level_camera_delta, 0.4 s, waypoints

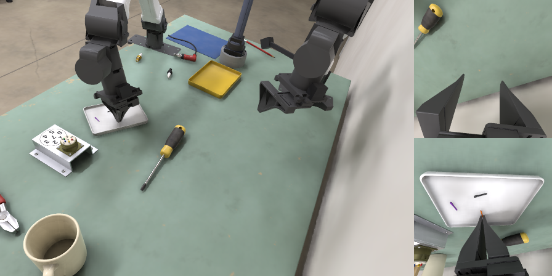R -159 536 558, 25 94 -24, 71 -1 70, 2. L 220 389 502, -7 99 -8, 93 10 36, 75. Camera 555, 11 71 69, 99 -15 0

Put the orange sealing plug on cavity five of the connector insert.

R501496511500465501498 L500500500
